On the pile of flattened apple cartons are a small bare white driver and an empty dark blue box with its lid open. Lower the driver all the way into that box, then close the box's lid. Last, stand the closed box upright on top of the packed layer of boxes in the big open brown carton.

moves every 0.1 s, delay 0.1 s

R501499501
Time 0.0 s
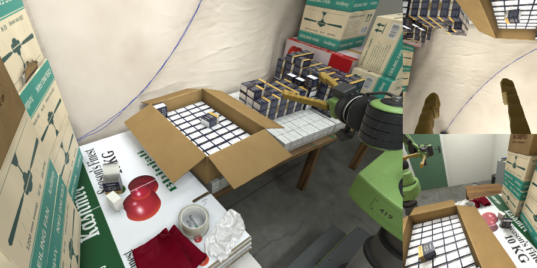C536 R570569405480516597410536475096e674460356

R494501500497501501500
R484506499494502503496
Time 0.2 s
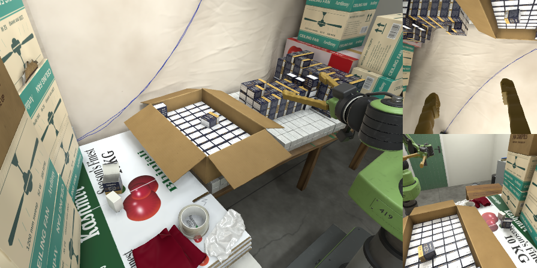C536 R570569405480516597410536475096e674460356

R470511497489503505500
R458516495484504507497
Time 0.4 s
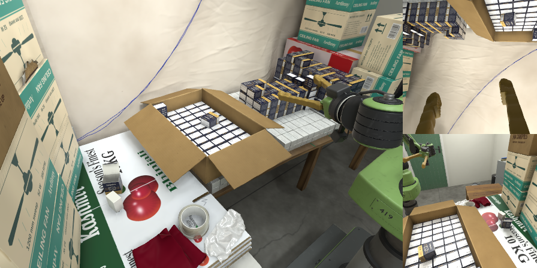C536 R565571404481521596409532475092e672460356

R452518493482505508500
R450519493481506508500
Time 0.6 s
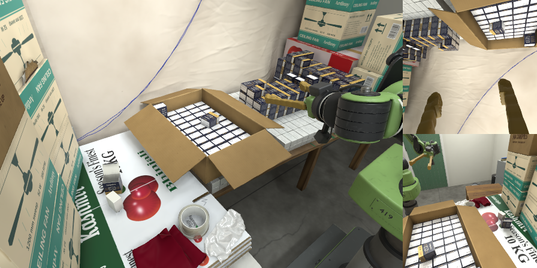C536 R555575403483531593406524475089e666460355

R450519493481505509500
R450519493481505509495
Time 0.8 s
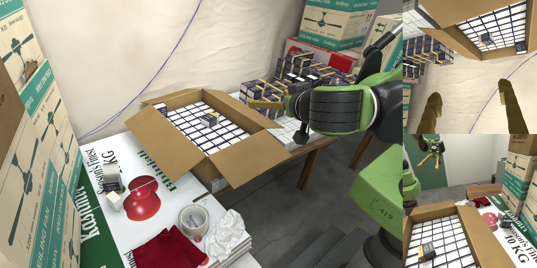C536 R544579401486543589404515477089e659460354

R449519492481505509500
R449519492480504509496
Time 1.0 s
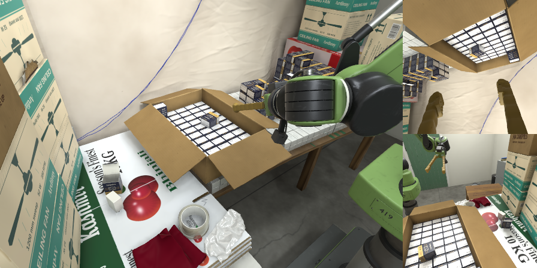C536 R536582400486551585403508479085e652461354

R450519492480504509500
R450518493481505509500
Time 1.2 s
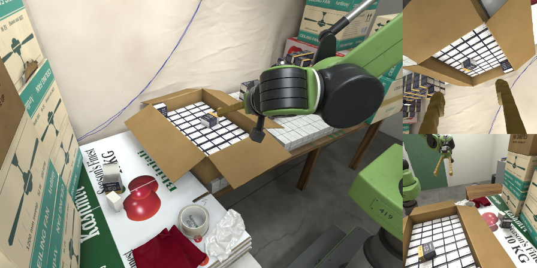C536 R522588397486564576401497483081e645462354

R449518492481505508500
R450518492481506508495
